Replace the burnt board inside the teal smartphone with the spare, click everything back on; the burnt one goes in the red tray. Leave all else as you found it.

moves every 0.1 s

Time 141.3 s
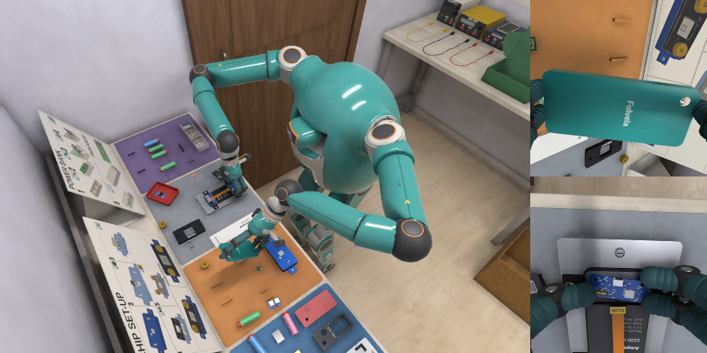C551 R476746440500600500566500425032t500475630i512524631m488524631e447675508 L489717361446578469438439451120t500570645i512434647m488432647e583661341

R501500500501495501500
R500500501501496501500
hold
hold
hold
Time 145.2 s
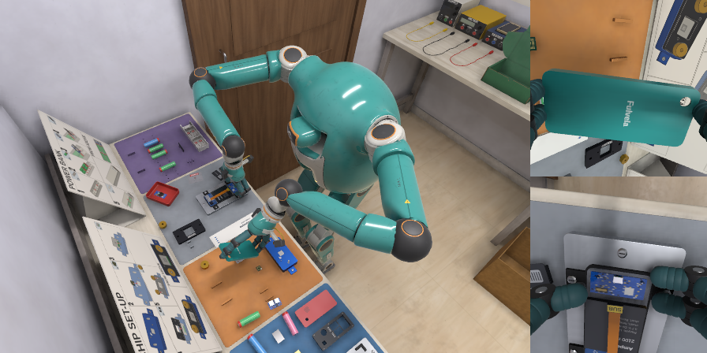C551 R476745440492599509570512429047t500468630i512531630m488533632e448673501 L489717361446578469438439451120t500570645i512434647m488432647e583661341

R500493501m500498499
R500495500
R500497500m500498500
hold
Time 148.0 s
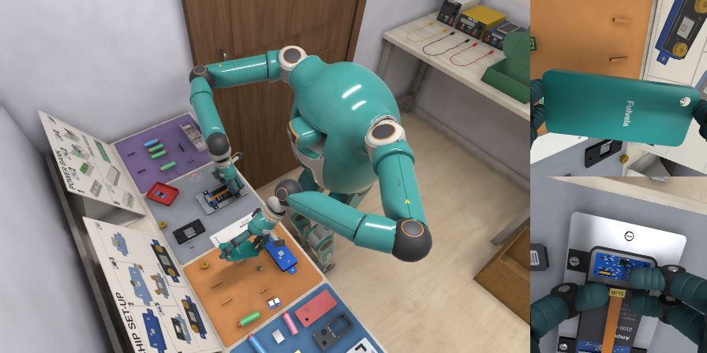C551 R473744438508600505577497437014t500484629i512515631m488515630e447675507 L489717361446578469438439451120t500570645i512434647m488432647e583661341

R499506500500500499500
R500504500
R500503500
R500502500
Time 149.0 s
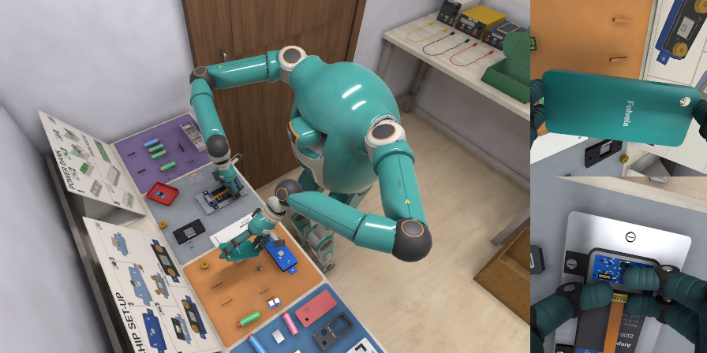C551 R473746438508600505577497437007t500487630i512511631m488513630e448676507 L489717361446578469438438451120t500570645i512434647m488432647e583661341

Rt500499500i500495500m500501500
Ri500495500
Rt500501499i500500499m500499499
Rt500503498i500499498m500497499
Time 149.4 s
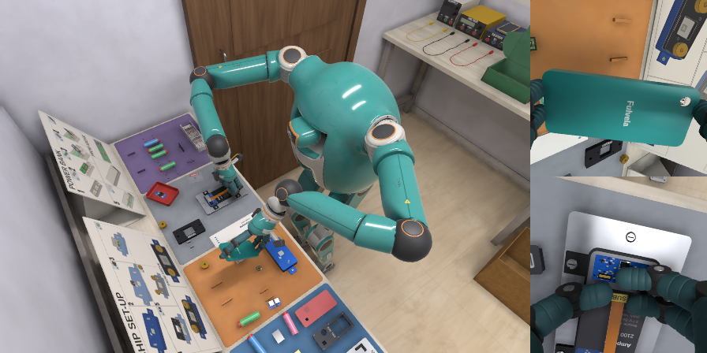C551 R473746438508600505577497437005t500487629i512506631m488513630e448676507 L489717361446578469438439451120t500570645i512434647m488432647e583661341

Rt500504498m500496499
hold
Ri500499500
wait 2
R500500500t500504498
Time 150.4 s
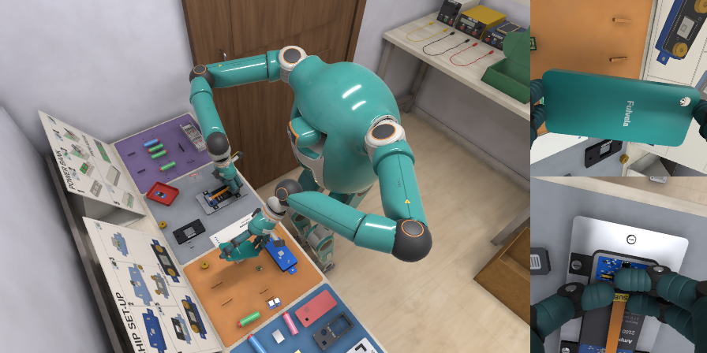C551 R473744439508600505576497436004t500488629i512505629m488513631e447675507 L489717361446578469438438451120t500570645i512434647m488432647e583661341

R502496510500503501500 Lt500486503i500510502m500507501
R501499509500503500500
R501503506
R501503502500501500500
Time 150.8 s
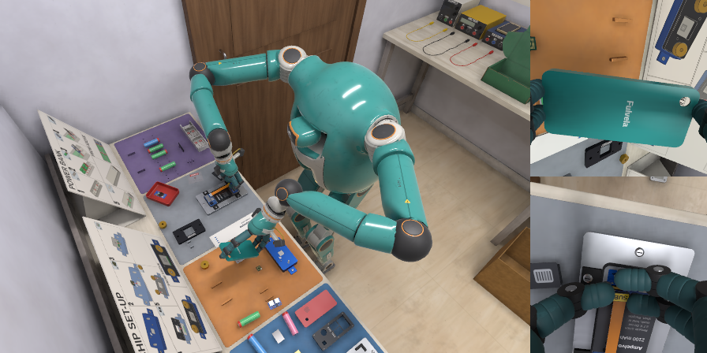C551 R474744442508600504574497433004t500488629i512505629m488513631e447675511 L489717361446578469438438451120t500569645i512434647m488432646e583661341

R500502500i500499500m500494497
R500501500
hold
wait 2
R500501500499500500500
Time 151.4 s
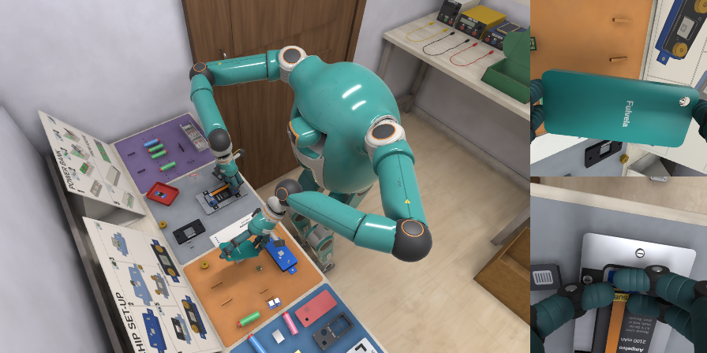C551 R474744442508600504574497433004t500488629i512504629m488513631e447675511 L489717361446578469439438451120t500569645i512434647m488432646e583661341

R499502501497501499500
R499504501496501499500
R499505501496501499500
R499504500
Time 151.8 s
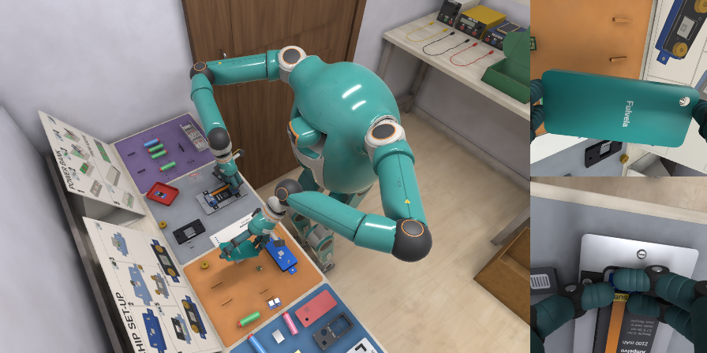C551 R473746443509600500573493432004t500488629i512504629m488513631e447676514 L489717361446578469438438451120t500569645i512434647m488432646e583661341

R499503500e500498501
Rt500503499m500493496 Lt500487503m500509503
hold
hold
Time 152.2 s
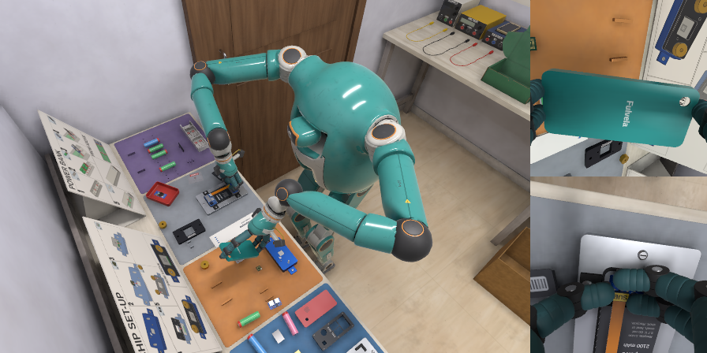C551 R473747443509600499573492432004t500488630i512504629m488513631e447676514 L489717361446578469439438451120t500569645i512434647m488432647e583661341

Rt500502499m500496498
Rt500500499m500500501
Rt500498500i500502500m500502500
Rt500497500i500503500m500503500
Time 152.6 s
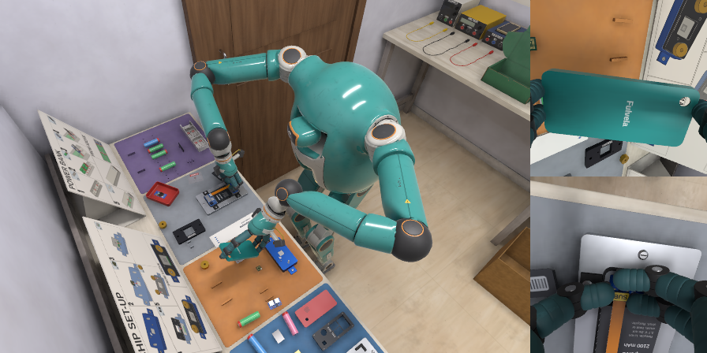C551 R473747443509600499573492432004t500488629i512504629m488513631e447676514 L489717361446578469438439451120t500569645i512434647m488432647e583661341

Rt500495500i500505500m500505500
Rt500493500i500512501m500507500
Rt500493500i500512501m500504499
Rt500496500
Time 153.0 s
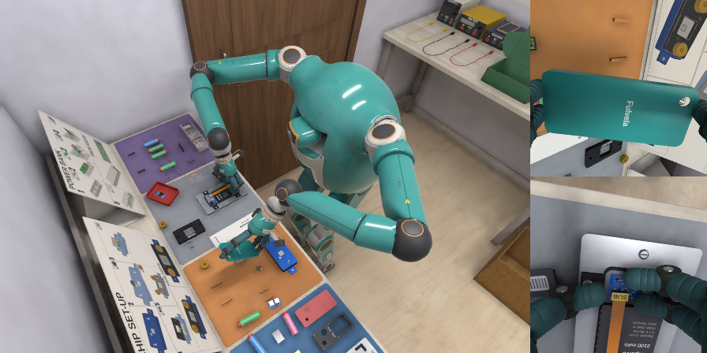C551 R473747443509600499573492432018t500481629i512514630m488519631e447676514 L489717361446578469438439451120t500569645i512434647m488432647e583661341

hold
Rt500499501
hold
Rm500499500
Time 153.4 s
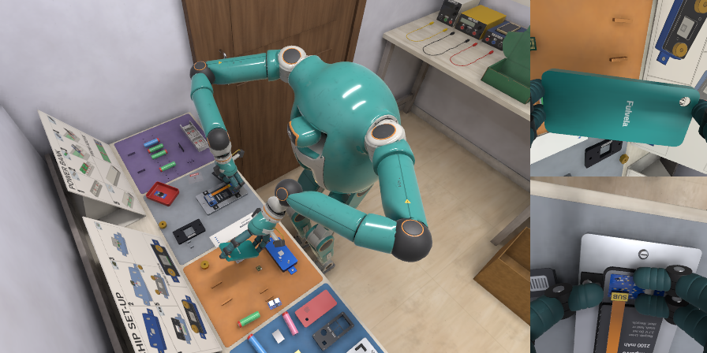C551 R473747443509600499573492432022t500480629i512519630m488520630e447676514 L489717361446578469438438451120t500569645i512434647m488432647e583661341

Rt500499501
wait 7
R500498500t500499501
R499496500
R495494499500503501500
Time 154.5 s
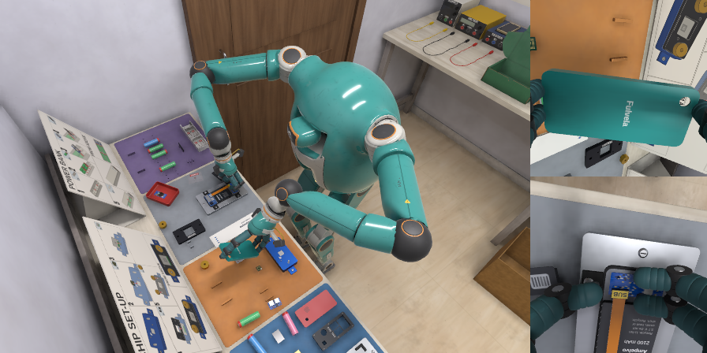C551 R473745443509600499573493432023t500479630i512519630m488519630e447675514 L489717361446578469438439451120t500569645i512434647m488432647e583661341

R490493497500505502500t500501500
R483494495501508504500
R479497494501510505500
R480500495501510504500
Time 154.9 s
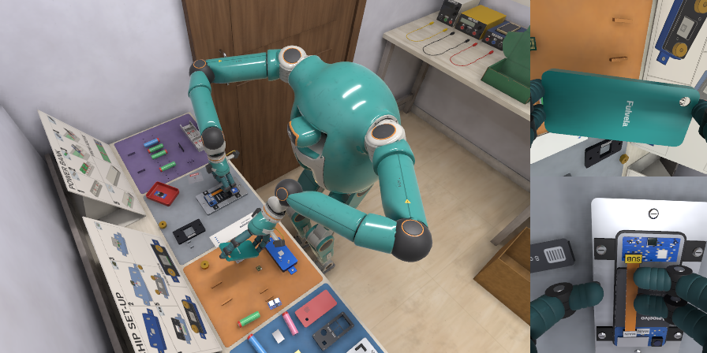C551 R466743441504600499565497424022t500480630i512519630m488519630e447673513 L489717361446578469439438451120t500569645i512434647m488432647e583661341

R484501496501508503500
R491502498
R497502499500502501500
hold
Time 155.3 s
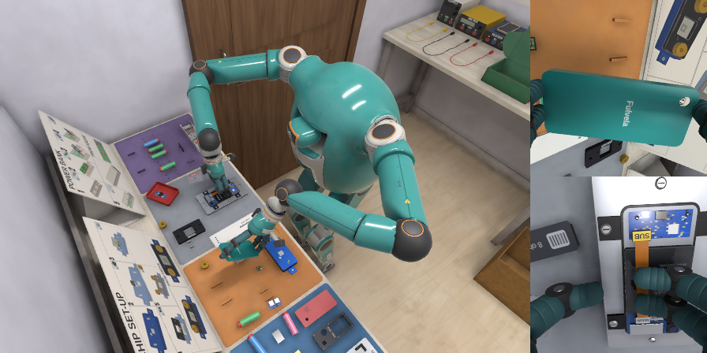C551 R462744440501600500559499419022t500480630i512519630m488519630e447674512 L489717361446578469438439451120t500569645i512434647m488432647e583661341

hold
hold
R499502500501498500500
R499505500
R500506500
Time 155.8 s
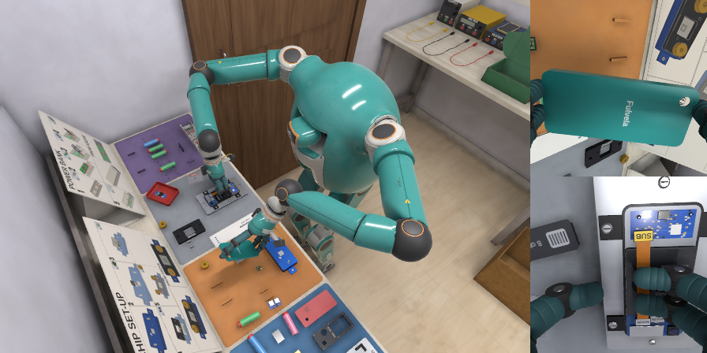C551 R461745439501600501560500420022t500480630i512519630m488519630e447674512 L489717361446578469438438451120t500569645i512434647m488432647e583661341

R500505500500502500500
R500505500
R500507501i500501501m500501501
R499508501501501500500
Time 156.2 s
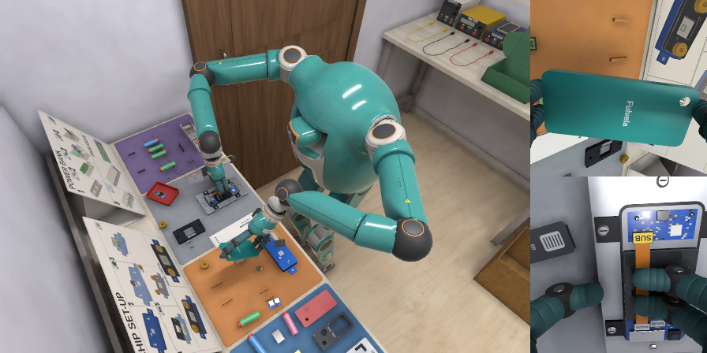C551 R462746439501600500559500419021t500480630i512518629m488518629e447675512 L489717361446578469439438451120t500569645i512434647m488432647e583661341

R499509501i500502503
R499507502m500503503
R498504502i500503504m500504504
R498499502i500504504
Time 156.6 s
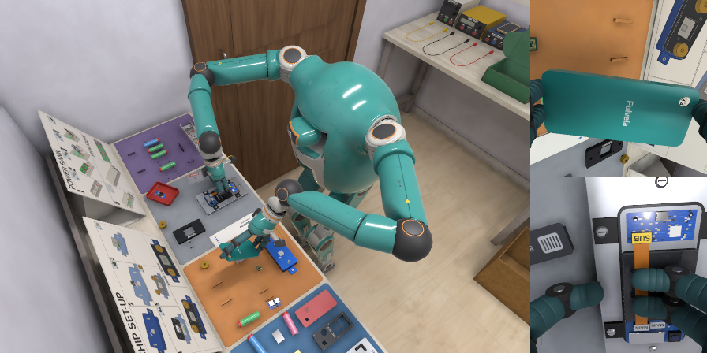C551 R462747439501600500558499419020t500480630i512517629m488517629e447675512 L489717361446579470438439451120t500569645i512434647m488432647e583661341

R499495501i500504504m500504504
R499492500i500503503m500503503
R500491500i500501501m500501501
R500495500i500499499m500499499
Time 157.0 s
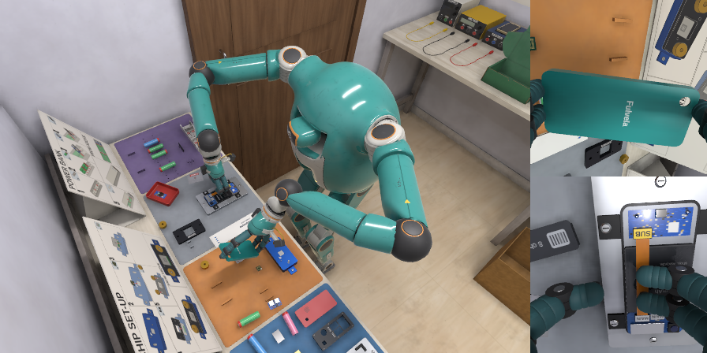C551 R461744439501600501558500418024t500480630i512521633m488521633e447674512 L489717361446578469439438451120t500569645i512434647m488432647e583661341

Ri500498498m500498498
hold
hold
R500498501500501500500t500496500i500503500m500503500
R500496501500502500500i500503500
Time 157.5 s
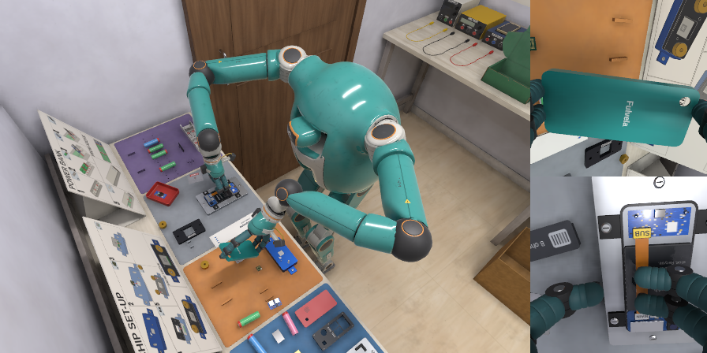C551 R461743440501600501557501418023t500480630i512520631m488520631e447673512 L489717361446578469439438451120t500569645i512434647m488432647e583661341

R500495502500505500500m500503500
R500494504499508500500
R500494505499512500500
R500495507500515500500e499494506
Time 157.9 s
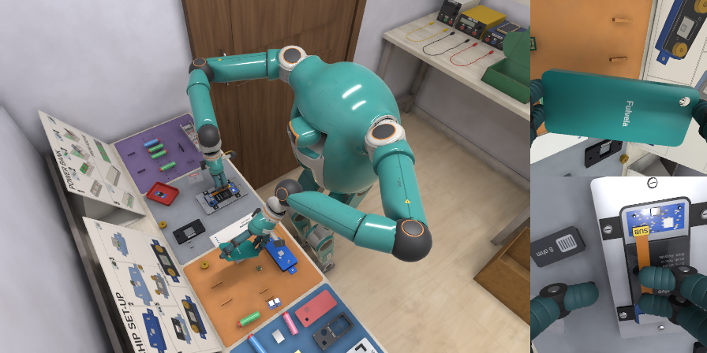C551 R461741441501600500547500412029t500476630i512522631m488522631e446672514 L489717361446578469439438451120t500569645i512434647m488432647e583661341

R500497508500517500500e499494507
R499497507500518501500
R499498508500517501500
R500499508499517500500
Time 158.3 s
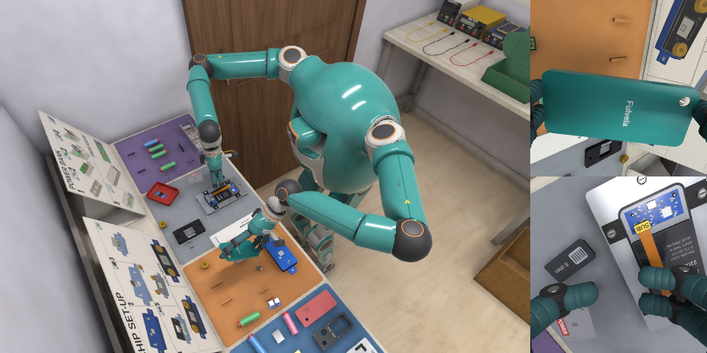C551 R461739444499600500522500403029t500476630i512522631m488522631e446670517 L489717361446578469439438451120t500569645i512434647m488432647e583661341

R499500508499517500500
R499500508500517500500
R500500508500517500500
R500500508500517500500
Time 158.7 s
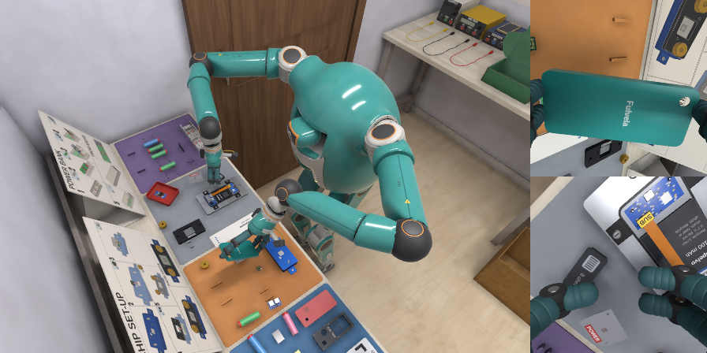C551 R461739448499600499496499400029t500476630i512522631m488522631e446670521 L489717361446578469439438451120t500569645i512434647m488432647e583661341

R499500508499517500500
R499500508499518500500
R500500508500518500500
R500500507500517500500
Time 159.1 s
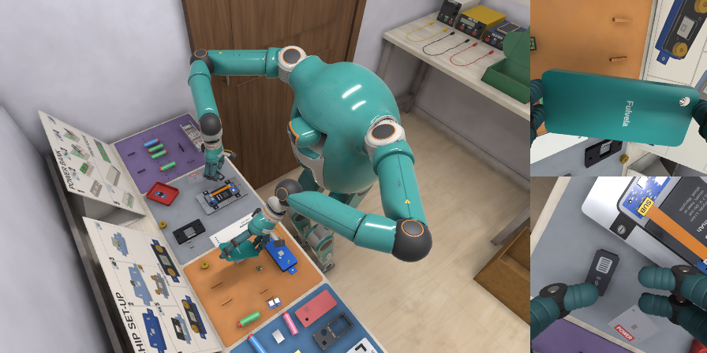C551 R460739452499600499469499405029t500476630i512522631m488522631e446670525 L489717361446578469438438451120t500569645i512434647m488432647e583661341

R499501507499517500500
R499503508499517500500e501498508
R500504508500516500500
R500505507499515500500
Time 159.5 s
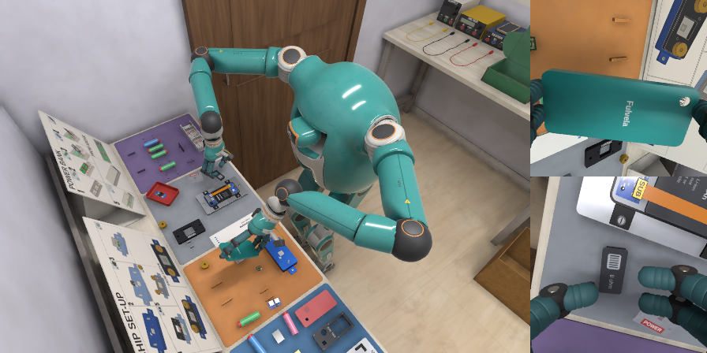C551 R460740455498600498446498416029t500476630i512522631m488522631e446670528 L489717361446578469439438451120t500569645i512434647m488432647e583661341

R500507505499513500500
R499508504500509500500
R499507502500505500500
R500506501
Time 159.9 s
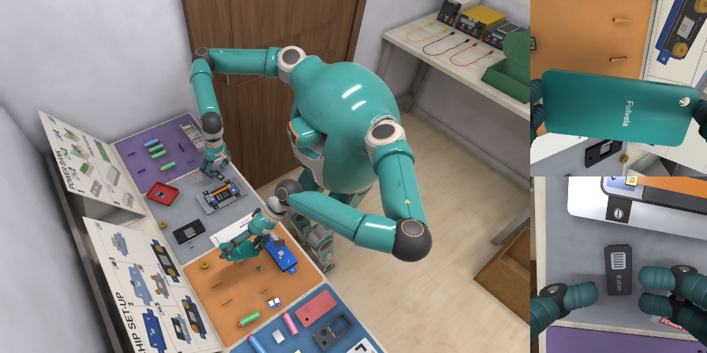C551 R460743457498600498434497425029t500476630i512522631m488522631e447672530 L489717361446578469438439451120t500569645i512434647m488432647e583661341

Lt500488502i500511502
hold
hold
R500502500
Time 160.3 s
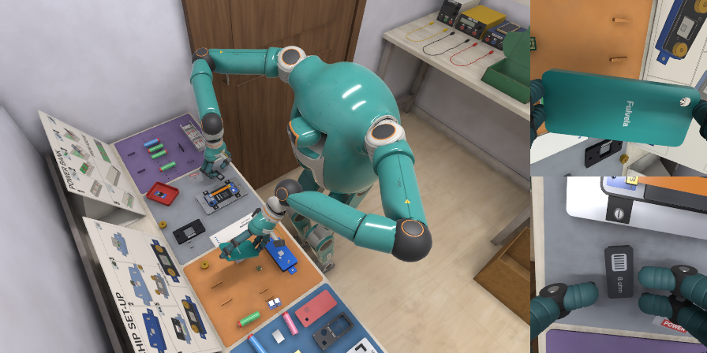C551 R460744457498600498434497425029t500476630i512522631m488522631e447672531 L489717361446578469438438451120t500570645i512434647m488432647e583661341

R500505500
R500509499
R500511499
R500511500
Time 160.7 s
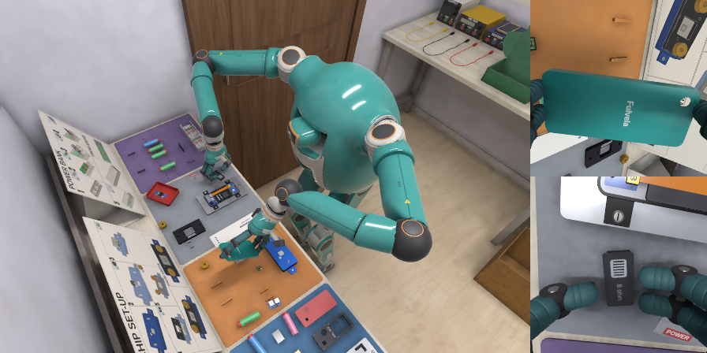C551 R460747456498600498434497425029t500476630i512522631m488522631e447674530 L489717361446578469438439451120t500570645i512434647m488432647e583661341

R499509500
R499505500
R500503500
hold
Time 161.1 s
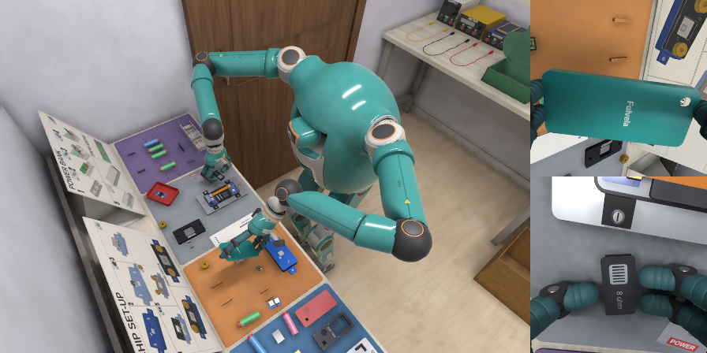C551 R460750456498600498434497425029t500476630i512522631m488522631e447676530 L489717361446578469438439451120t500570645i512434647m488432647e583661341

hold
hold
Rt500507500i500494500m500495500
hold
Rm500495500
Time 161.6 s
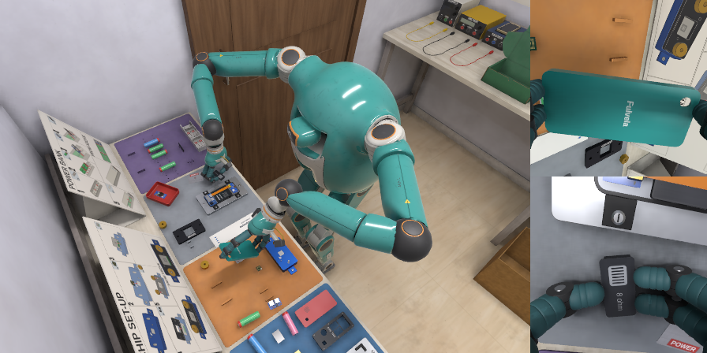C551 R460750456498600498434497425021t500481630i512518631m488519631e447676530 L489717361446578469438438451120t500570645i512434647m488432647e583661341

Rt500499500i500499500m500495500
Rt500500498i500498498m500498499
Rt500502497i500497498
hold
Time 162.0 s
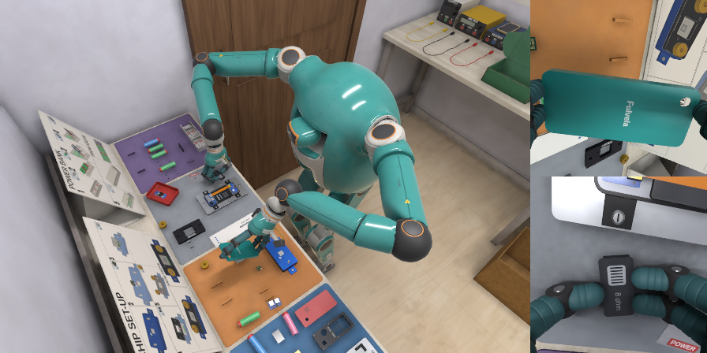C551 R460750456498600498434497425020t500480629i512517630m488517631e447676530 L489717361446578469438439451120t500570645i512434647m488432647e583661341

Rt500503499m500498499
Ri500498500
hold
Ri500498500
R500499500t500502500i500498500
R500496500m500498500
